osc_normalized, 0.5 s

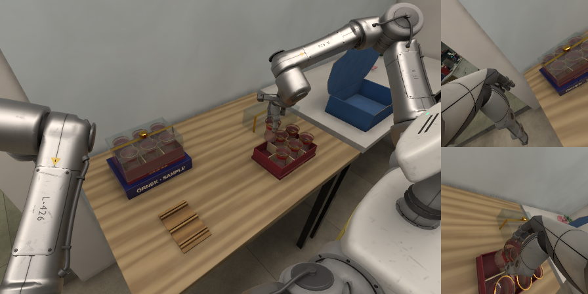R 520 -186 179, 0 0 -100, 70 -71 0, 44, tips 13 18 134, 26 79 135, 7 79 135, -11 47 60. L 623 461 274, 0 0 -100, -100 0 0, 104, tips 9 10 133, 25 -112 135, 6 -113 135, -11 -113 131. Base. Camera 99 445 700, 56 -50 -66, -66 -75 2

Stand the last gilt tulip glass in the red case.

[0.002, 0.006, -0.246, 0.000, 0.000, 0.000, 0.42, 0.000, 0.000, 0.000, 0.000, 0.000, 0.000, 0.000, 0.000, 0.000, 0.000, 0.000, 0.000, -0.001, 0.000, 0.001, 0.000, 0.000, 0.000, -1.00, 0.000, 0.000, 0.000, 0.000, 0.000, 0.000, 0.000, 0.000, 0.000, 0.000, 0.000, 0.000, 0.000, 0.000, 0.000]
